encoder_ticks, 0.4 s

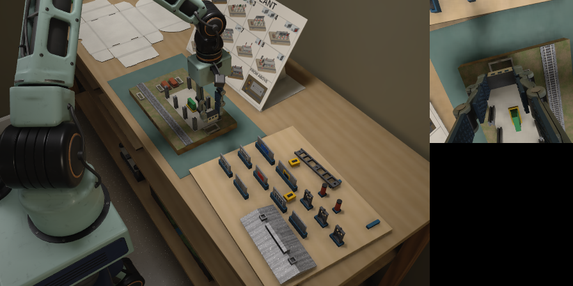R joints -56 47 -42 106 44 45 80, 470 197 95, 0 1 -100, -100 1 0, 36. Torso joints 424. Base. Camera 22 -524 871, 37 58 -73, 83 -55 -2
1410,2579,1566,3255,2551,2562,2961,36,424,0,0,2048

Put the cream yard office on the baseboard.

1413,2582,1572,3257,2556,2555,2957,0,424,0,0,2048
